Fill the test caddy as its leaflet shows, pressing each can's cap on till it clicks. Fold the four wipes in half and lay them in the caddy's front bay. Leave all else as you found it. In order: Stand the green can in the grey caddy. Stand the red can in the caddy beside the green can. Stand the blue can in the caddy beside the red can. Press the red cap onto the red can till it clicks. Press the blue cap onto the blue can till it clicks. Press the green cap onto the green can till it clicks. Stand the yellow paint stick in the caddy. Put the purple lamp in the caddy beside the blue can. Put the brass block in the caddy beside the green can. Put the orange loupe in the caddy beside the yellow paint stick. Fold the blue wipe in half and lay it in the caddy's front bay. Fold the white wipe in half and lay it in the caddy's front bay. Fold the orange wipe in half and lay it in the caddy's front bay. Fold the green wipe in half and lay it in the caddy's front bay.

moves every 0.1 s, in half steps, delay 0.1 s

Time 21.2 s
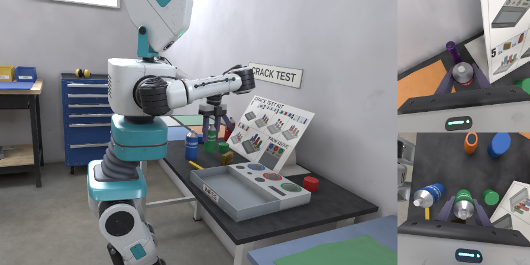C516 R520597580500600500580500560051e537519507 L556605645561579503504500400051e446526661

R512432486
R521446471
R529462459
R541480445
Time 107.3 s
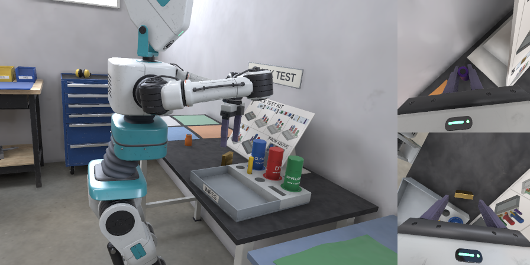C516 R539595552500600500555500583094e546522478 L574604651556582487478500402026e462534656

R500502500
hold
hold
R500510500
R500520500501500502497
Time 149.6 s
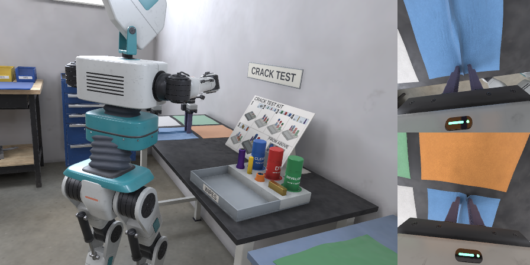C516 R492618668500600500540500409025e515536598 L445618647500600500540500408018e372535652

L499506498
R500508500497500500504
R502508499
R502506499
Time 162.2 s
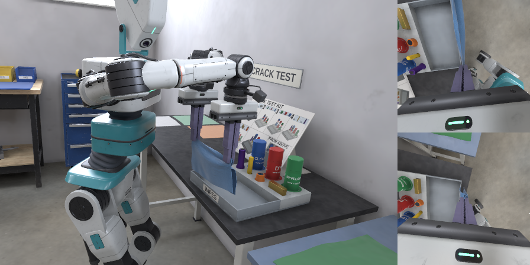C516 R526577451500600500412500452002e462517413 L502577496500600500412500452002e516511570

R496544498 L496544498
R500544500 L501544502
R507542502 L507542505
R515536506 L513536507
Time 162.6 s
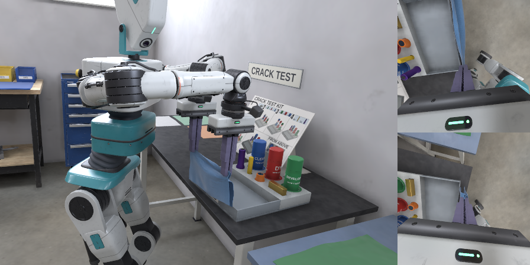C516 R526587451500600500412500452002e462521412 L502587496500600500412500452002e518516570

R521528511 L521530511
R527522515 L530522515
R534518517 L533518520
R538516519 L536516520
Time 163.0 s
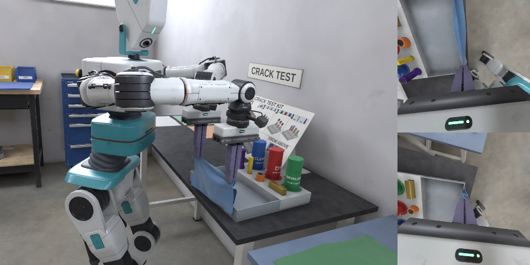C516 R532592454499600500412500452002e468523415 L508592499500600500412500452002e520519573

R537516522e534496527 L537514522
R537516522e531496526 L537514522
R539514520e531504526 L536516520
R538516519 L538516519
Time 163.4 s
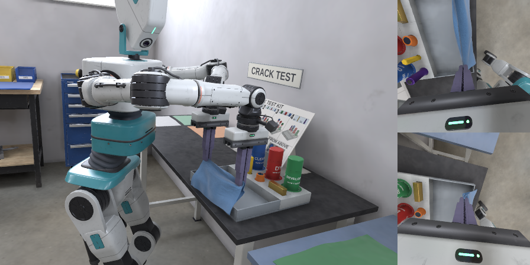C516 R540596459499600500412500452002e476523422 L516596504500600500412500452002e521521579

R536518517 L535518518
R534522517 L535522518
R531526516 L531528516
R530530515 L528530516
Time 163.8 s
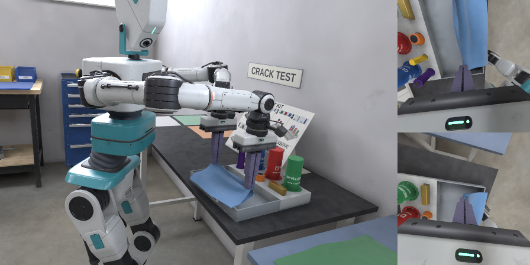C516 R548600463499600500412500452002e482526428 L523601508500600500412500452002e523524583

R527532515 L528532516
R527534515 L527534515
R528534513 L526534513
R524534511 L524532514
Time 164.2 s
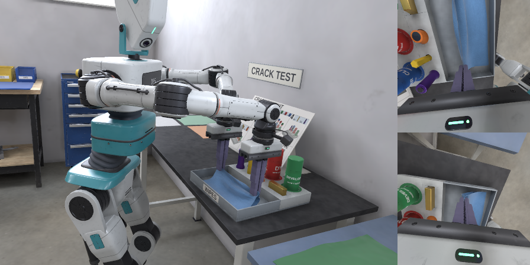C516 R554608466499600500412500452002e487530434 L529608511500600500412500452002e524528585

R521532511 L521532511
R517528509 L517528509
R512522506 L512522509
R508514504 L509514505
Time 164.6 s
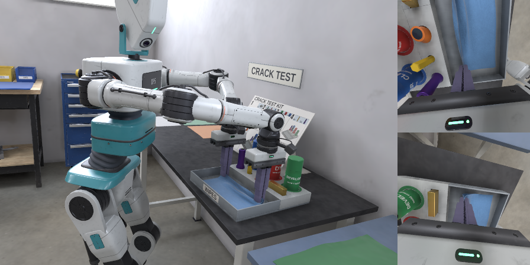C516 R558614469500600500412500452002e490534438 L533614513500600500412500452002e524532587

R506508501 L504508502
hold
hold
R500500500 L500500500
R500500500499500498519 L501500502500500500520
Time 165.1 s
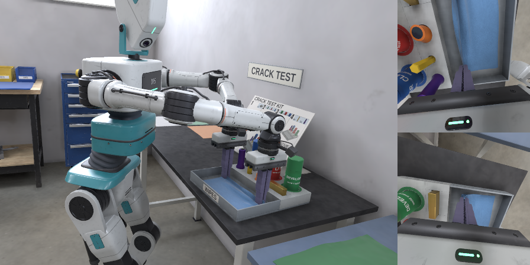C516 R558615469500600500412500452003e490534439 L534615514500600500412500452002e524532587

R503500500 L502500503
R507500502500502500500 L505500503
R507500505 L507500502
R507500505 L508500504
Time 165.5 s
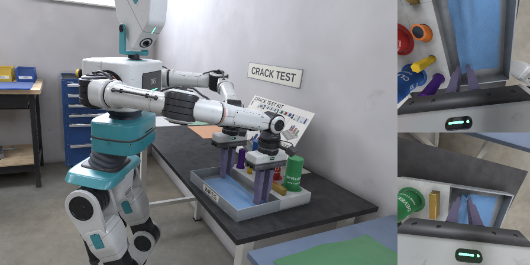C516 R559615469500600500412500452022e491535440 L535615514500600500412500452022e524532587

R508498504 L508498504
R507494505 L505494503
R502484503 L503484500
R500472500 L500472500
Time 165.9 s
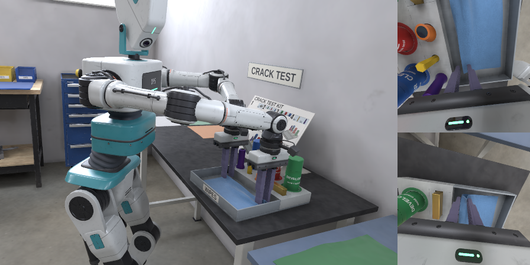C516 R560614470500600500412500452022e492534441 L536614515500600500412500452022e524532588

R500458500 L500458500
R500446500498500501505 L500446500500500500505
R500436500 L500438500
R500434500500500500512 L500434500501500502512
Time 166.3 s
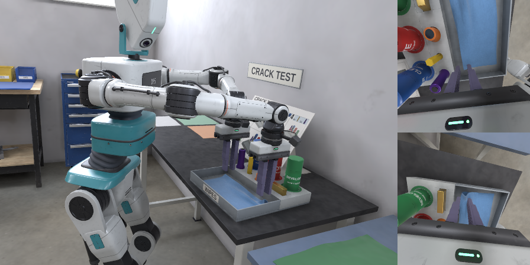C516 R560604470500600499412500452022e491528441 L536604515500600500412500452022e524526589

R500432500 L500432500
R500434500500500500508 L500432500500500500506
R501436507 L499436506
R501440517500498500500 L498440514500498500500
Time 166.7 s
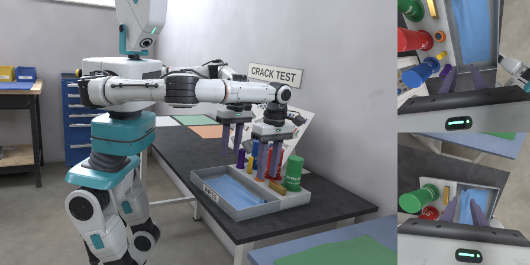C516 R561589470501600500412500452040e491522442 L536589515500600500412500452040e523519590

R503446530500496500500 L497448528500496500500
R505452542500494500505 L496454537501496502505
R505458552500494500500 L496458547501494502500
R505462558498494501500 L494460551500492500500
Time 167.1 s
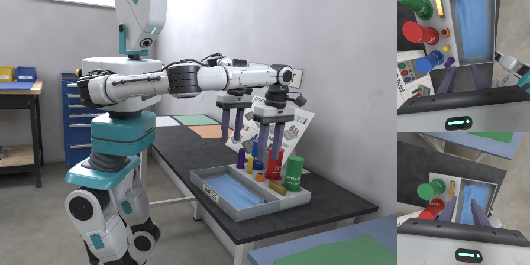C516 R561577478501600500414500449045e493517448 L535578522500600500414500450045e522514597

R505462558498494501500 L495460552500492500500e488474550
R505462558500492500504 L495462552501494502504
R505464552 L494466548501494502500
R506470546500494500500 L495470539500494500500
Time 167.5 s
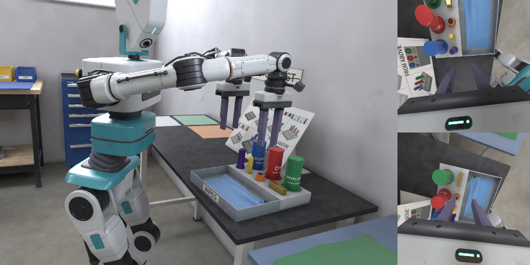C516 R562569490500600499416500445049e495513460 L534569533500600500417500445049e519509608

R503478536 L496478531
R503486523502498499500 L499486521501498502500
R500492510 L499492508
hold
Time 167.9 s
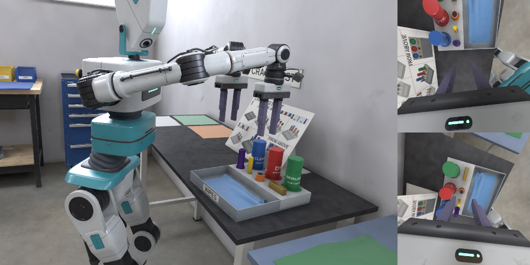C516 R563565497500600500418500443049e496512465 L533565539500600500418500443049e518508612

R500500500 L500500500
hold
hold
B493500500
B480500500
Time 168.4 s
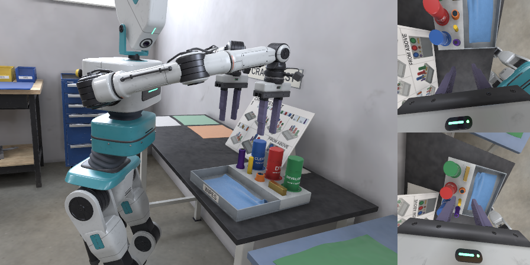C516 R562565497500600500418500443049e495512465 L533565539499600500418499443049e517508612

B465500500
B454500500
B446500500
B441500500
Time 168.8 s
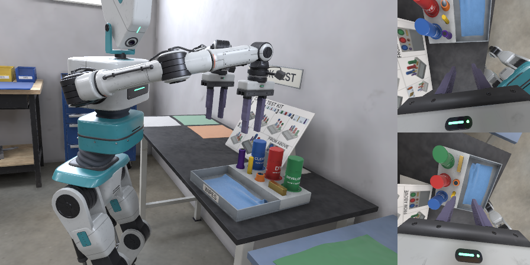C516 R543564501500600500418500443049e477512469 L514565543499600500418499443049e499508616

B440500500
B443500500
B449500500
B459500500
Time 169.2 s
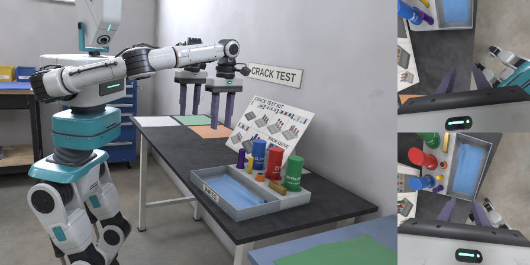C516 R518564506501600500418500443049e452512474 L489564548500600500418500443049e474508621

B471500500
B485500500
B496500501
B501500506
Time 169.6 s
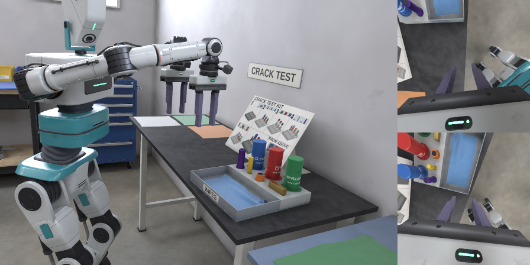C516 R510564508501600500418501443049e444512476 L481564550500600500418500443049e465508623

B501500514
B500500523
R498500504498498501500 B500500530
L500500503 B500500536
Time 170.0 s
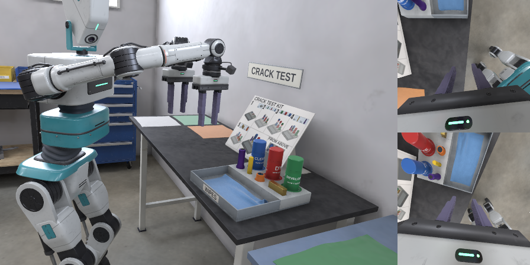C516 R513564517500600500422500437049e449512481 L481564557500600500422500437049e461508628

R501500502500500500500 B499500543
B499500550
B500500556
R501500502 B500500561
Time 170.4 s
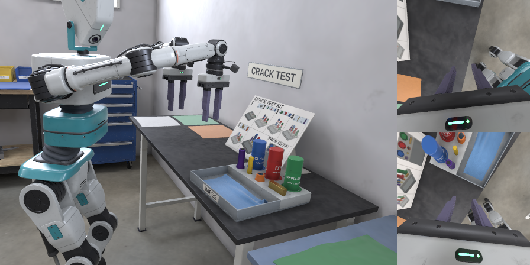C516 R516564539500600500432500426049e458512494 L478564573500600500432500426049e448508641

R501502502 B500500565
B500500570
L498500501 B500500574
L500500503500498500500 B500500577
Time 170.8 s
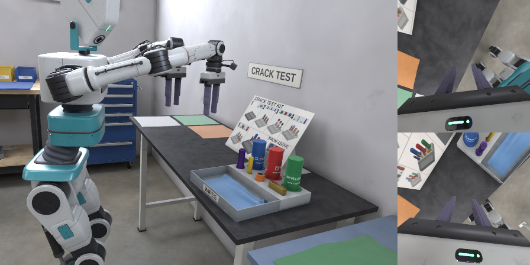C516 R515564570500600500449500414049e468512514 L471564596500600500449500414049e427508656

B500500579
B500500581
B500500581
B500500582
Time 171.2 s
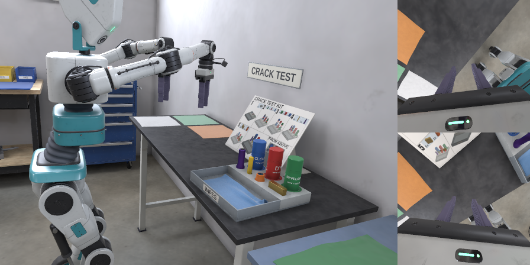C516 R506565605500600500472500404049e474512539 L456564620500600499473499404049e398508666

B500500582
B500500580
B500500578
B500500576
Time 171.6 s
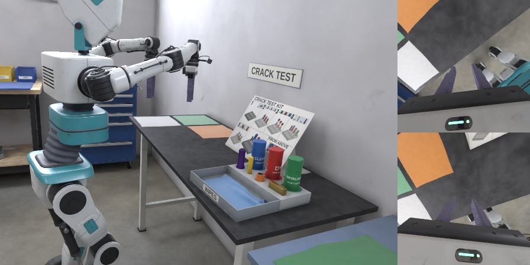C516 R488565637500600500497500400049e473512565 L437564639500600499498499400049e369508670

B500500573
B500500568
L502500499 B500500564
B500500559
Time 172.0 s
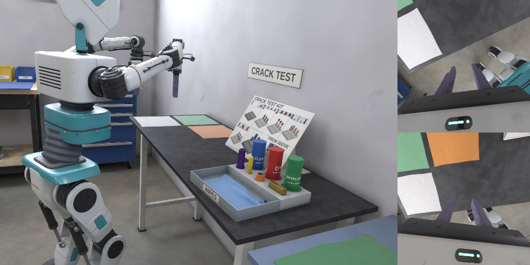C516 R466564660500600500518500402049e467512586 L416564650500600499519499402049e343508667

B500500553
B500500547
B500500541
B500500534
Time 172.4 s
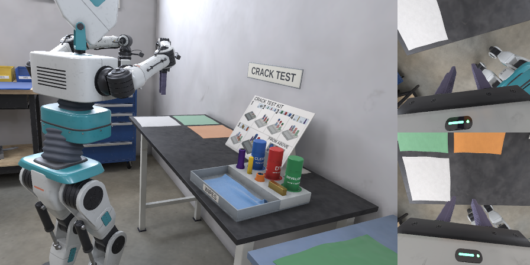C516 R449564673500600500533500405049e461512600 L401564656500600500533499406049e326508661

R502500499 B500500527
L502500499 B500500520
B500500512
R503500500 L503500500501502502500 B501500505
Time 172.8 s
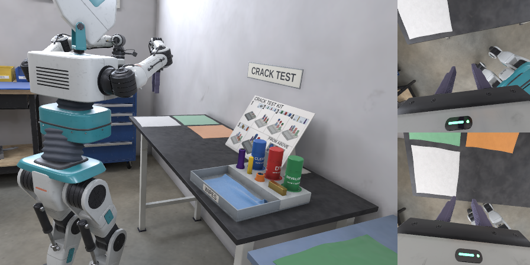C516 R441564678500600500539500408049e458512606 L394564658500600500539499408049e319508658

B507500501
L500500500500500500500 B519500500
B532500500
B544500500
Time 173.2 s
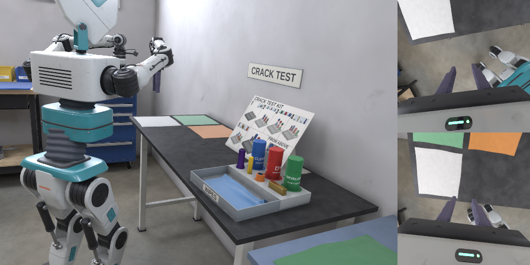C516 R444564684500600501539500408049e461512613 L397564664500600500539500408049e322508665

L502502503 B553500500
B559500499
B561500499
B560500500
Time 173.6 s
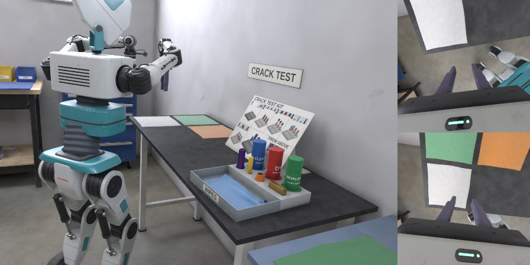C516 R455564708500600500539500408049e471512636 L407564688500600500539500408049e333508688

B556500500
B549500500
B539500500
B527500500
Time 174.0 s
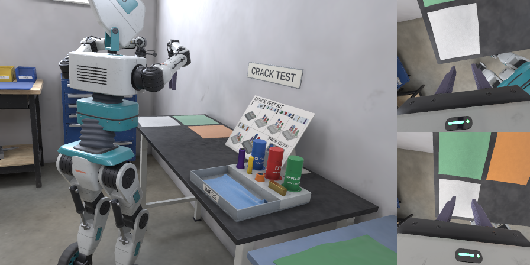C516 R464565728500600500539500408049e480512656 L416565708500600500539500408049e342508708

B514500500
hold
hold
R499498498
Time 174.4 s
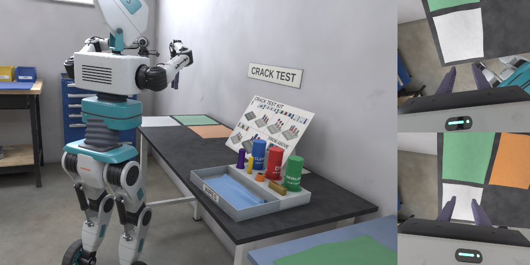C516 R465564731500600500539500408049e481512659 L417564711500600500539500408049e343508712

hold
hold
R500514500 L500514500
R499530498 L499530498
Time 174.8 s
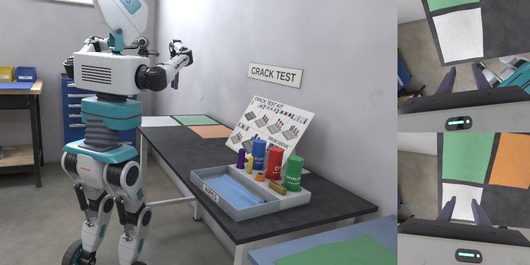C516 R465565731500600500539500408049e482512659 L418565711500600500539500408049e343508712

R498548501 L499548498
R498560501500498500500 L499560498
R497570500 L497568500500498500500
R498572501 L497572500
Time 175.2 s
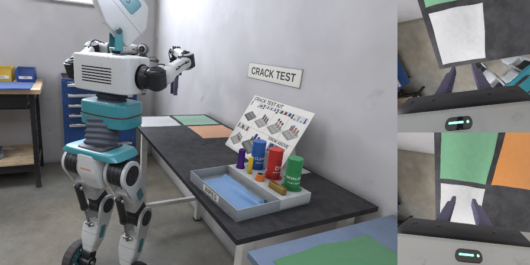C516 R464578731500600500539500408049e485518659 L417578711500600500539500408049e342514714

R498574501 L497574500
R497574500500498500497 L497574500500500500497
R497574500 L499574498
R496574501 L499574498500498500500
